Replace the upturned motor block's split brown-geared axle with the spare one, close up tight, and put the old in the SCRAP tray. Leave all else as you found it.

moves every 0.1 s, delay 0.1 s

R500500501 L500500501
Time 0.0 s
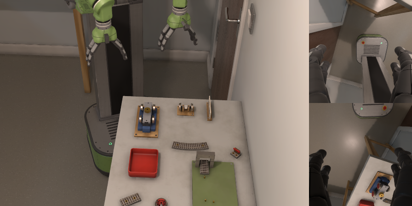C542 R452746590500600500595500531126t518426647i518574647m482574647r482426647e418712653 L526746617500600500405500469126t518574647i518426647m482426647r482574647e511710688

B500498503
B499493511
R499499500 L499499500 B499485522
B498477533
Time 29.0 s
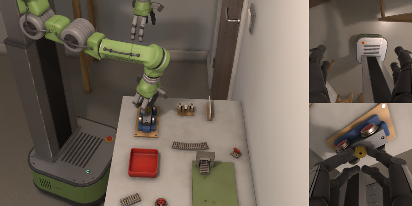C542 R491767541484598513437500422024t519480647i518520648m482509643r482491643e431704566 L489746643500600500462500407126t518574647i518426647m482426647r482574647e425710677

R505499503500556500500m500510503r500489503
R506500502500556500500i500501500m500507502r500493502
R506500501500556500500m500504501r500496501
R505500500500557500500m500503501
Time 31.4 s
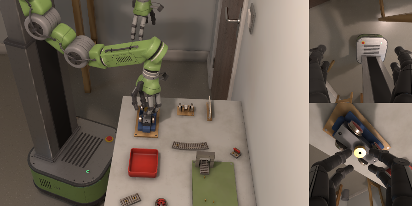C542 R491767536484598488558500419031t519477647i518524647m482523647r482477646e431724569 L489746643500600500462500407126t518574647i518426647m482426647r482574647e425710677

R497500504500533500500
R498500503500521500500
R499499502500510500500
hold
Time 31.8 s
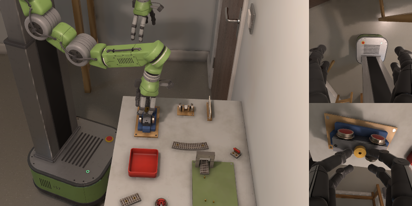C542 R490767538480598497512500401031t519477647i518524647m482523647r482477646e432721568 L489746643500600500462500407126t518574647i518426647m482426647r482574647e425710677

hold
R499500500500500500500t500504500i500497500m500497500r500502501
Rt500506500i500495500m500494500r500504501
Rt500506500i500495500r500505500
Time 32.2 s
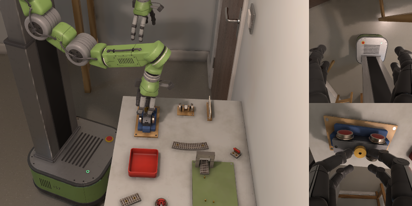C542 R490767538479598498509500400028t519479647i518523647m482522647r482478647e433720567 L489746643500600500462500407126t518574647i518426647m482426647r482574647e425710677

R499499501t500506500i500495500m500494500r500506500
Rt500501500i500495500m500495500r500506500
R499499500500499500500t500503499i500497499m500498499r500502499
R499499499500493500500t500506497i500492497m500494497r500506497
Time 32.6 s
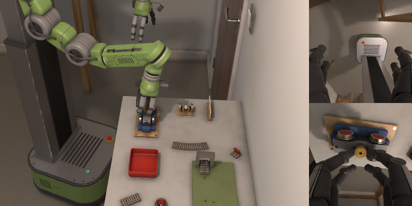C542 R490767538479598498509500400021t519482648i518519647m482515647r482484647e433720568 L489746643500600500462500407126t518574647i518426647m482426647r482574647e425710677

R500499498500485500500t500510496i500488495m500490496r500510496
R500499497500473500500t500511496i500486495m500489496r500510496
R501499496500462500500i500487495m500493497
R502499495500452500500
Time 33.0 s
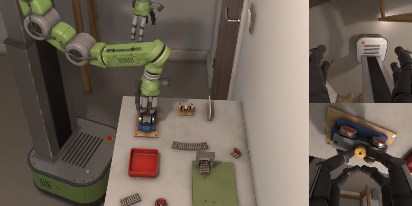C542 R491767537481598492538500407019t519483647i518518646m482506643r482493643e432721568 L489746643500600500462500407126t518574647i518426647m482426647r482574647e425710677

R503499495501447500500
R504499496501444499500m500498499
R505499497500444499500
R506499499500444500500
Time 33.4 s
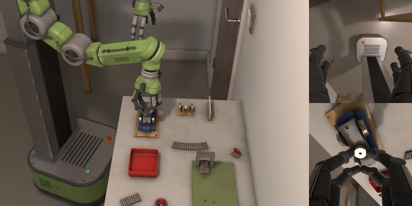C542 R493767535492598482592500461019t519483647i518518646m482506643r482493643e428723571 L489746643500600500462500407126t518574647i518426647m482426647r482574647e425710677

R506499500500444500500
R506499501500444500500
R505499503500444500500
R505499504500444500500
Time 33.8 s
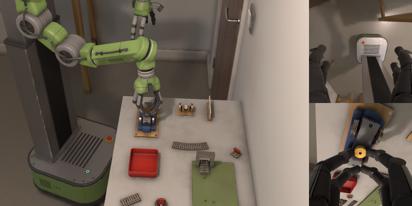C542 R496767535508598482591501542019t519483647i518518646m482506643r482493643e422725573 L489746643500600500462500407126t518574647i518426647m482426647r482574647e425710677

R504499505500444499500
R503499506500443499500
R501499507500443500500
R500499507500444500500
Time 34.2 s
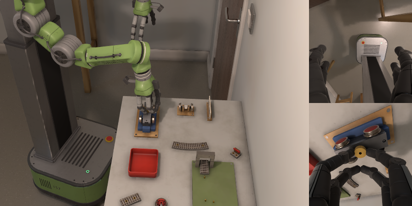C542 R498767537520598493530500595019t519483647i518518646m482506643r482493643e418725572 L489746643500600500462500407126t518574647i518426647m482426647r482574647e425710677

R499500507500444500500
R498499507500443500500
R496499507500443500500
R495499506500443500500
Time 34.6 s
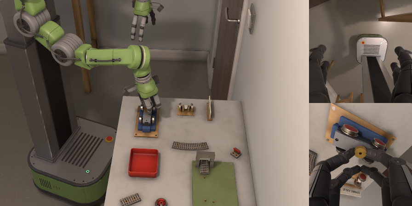C542 R498767540518598510450500587019t519483647i518518646m482506643r482493643e419722570 L489746643500600500462500407126t518574647i518426647m482426647r482574647e425710677

R494499505500443500500
R493499504500444500500
R493499502500443500500
R493499501500443500500
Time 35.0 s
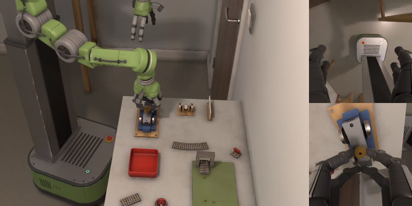C542 R495767542505598520403500522019t519483647i518518646m482506643r482493643e424716566 L489746643500600500462500407126t518574647i518426647m482426647r482574647e425710677

R492499500500443500500
R493499498500443500500
R493499497500443500500
R494499496500444500500
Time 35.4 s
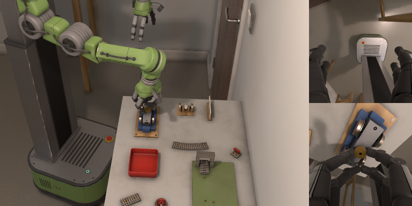C542 R492767542488598517418500443019t519483647i518518646m482506643r482493643e430707565 L489746643500600500462500407126t518574647i518426647m482426647r482574647e425710677

R495499495500445500500
R496499495500449500500
R497500495500455500500
R498500496500467500500
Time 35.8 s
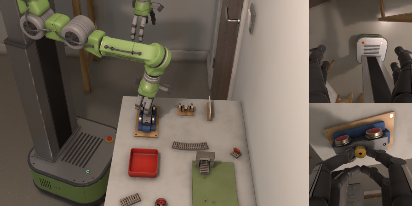C542 R490767539480598504482500402019t519483647i518518646m482506643r482493643e432701567 L489746643500600500462500407126t518574647i518426647m482426647r482574647e425710677

R499499497500478500500
R499499499500489500500
hold
hold
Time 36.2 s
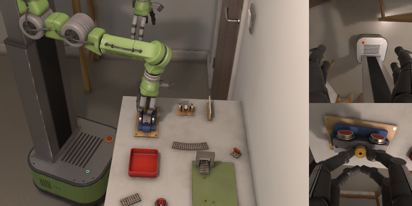C542 R490767538479598498510500400019t519483647i518518646m482506643r482493643e432700568 L489746643500600500462500407126t518574647i518426647m482426647r482574647e425710677

R499499501500507499500t500508497i501490497r500502499
R499499502500515499500t500503499i500497499m500499500r500501500
R499498503500526500500t500499500i500501500m500501500r500499500
R500498504500537500500t500499500i500501500
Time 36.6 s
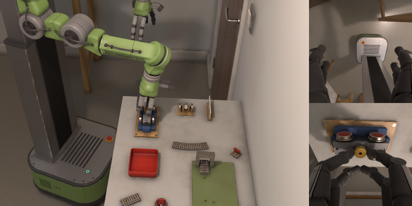C542 R490767539480598501495500400020t519483647i518519647m482506643r482493643e431700568 L489746643500600500462500407126t518574647i518426647m482426647r482574647e425710677

R501499505500546500500t500498500i500502500m500502500r500498500
R502499505500552500500t500498500i500502500m500503500r500497500
R503499505500554500500t500495500i500505500m500509501r500492501
R504500505500555500500t500496499m500511502r500489502
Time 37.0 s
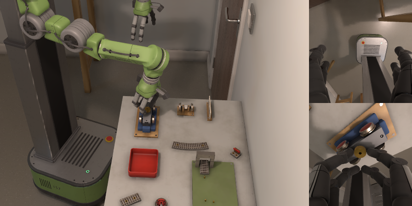C542 R491766541485598514432500426025t519480647i518521647m482509643r482490643e431704565 L489746643500600500462500407126t518574647i518426647m482426647r482574647e425710677

R504500504500555500500i500502500m500511503r500490503
R505500503500554500500m500508502r500493502
R505500501500549500500r500496501
R504500500500542500500m500503501r500497501
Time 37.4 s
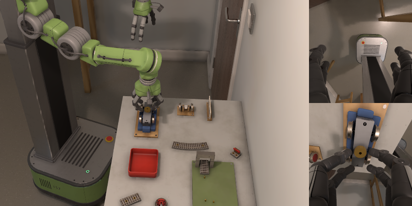C542 R494767542499598520400500497032t519476646i518524647m482521646r482479646e427712565 L489746643500600500462500407126t518574647i518426647m482426647r482574647e425710677

R503500500500531500500
R502500500500521500500
R500500500500511500500
hold
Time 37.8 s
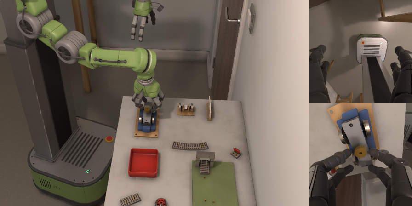C542 R496767542507598519407500537032t519476646i518524647m482523647r482477647e424717566 L489746643500600500462500407126t518574647i518426647m482426647r482574647e425710677

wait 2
R500499501t500505500i500495500m500495500r500505500
Rt500510500
R499499501t500504500i500495500m500495500r500506500
Rt500504500i500495500m500495500r500506500
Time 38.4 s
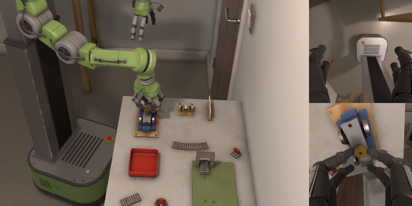C542 R496767542508598519408500538023t519481646i518521647m482520647r482480647e424718566 L489746643500600500462500407126t518574647i518426647m482426647r482574647e425710677

Rt500502499i500498499m500498499r500502499
R499499501500498499500t500506498i500493498m500494498r500506498
R498500501500493499500t500509497i500489496m500490496r500509496
R497499501500486500500t500510496i500487495m500490496r500510496
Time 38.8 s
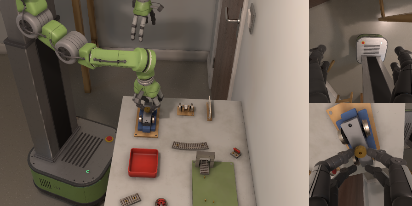C542 R496767542508598519407500537021t519482647i518519647m482515646r482485646e424718566 L489746643500600500462500407126t518574647i518426647m482426647r482574647e425710677

R496499501500474500500t500511496i500486495m500492497r500508497
R495499501500463500500
R494499500500454500500
R493499499500449500500
